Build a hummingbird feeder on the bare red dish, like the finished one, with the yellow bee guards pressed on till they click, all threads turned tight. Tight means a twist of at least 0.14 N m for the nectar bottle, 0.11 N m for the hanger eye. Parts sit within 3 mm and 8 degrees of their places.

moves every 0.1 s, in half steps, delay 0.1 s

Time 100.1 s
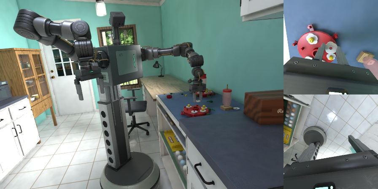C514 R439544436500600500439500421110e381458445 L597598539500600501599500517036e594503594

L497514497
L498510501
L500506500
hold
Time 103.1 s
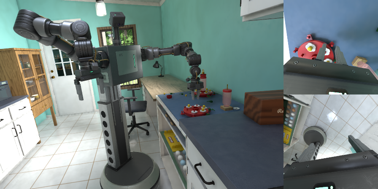C514 R439544436500600500439500421110e381458445 L598596553501600500598499518029e596502605

L511502611501498502500e501500604
L513504610e496498606
L512508613
L513504610
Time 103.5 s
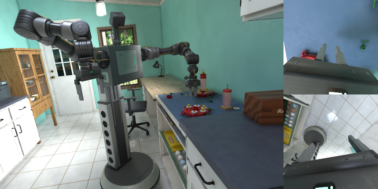C514 R440545436500600500439500421110e381458445 L600597576500600500598500518029e597501628

L511506611
L512506613500498500500
L513504612
L512504608
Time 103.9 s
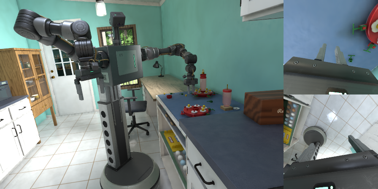C514 R440544436500600500439500421110e381458445 L602598599500600499598500519029e592502650

L513504610e456500584
L515506611502498499500e454504581
L519506609
L521506609
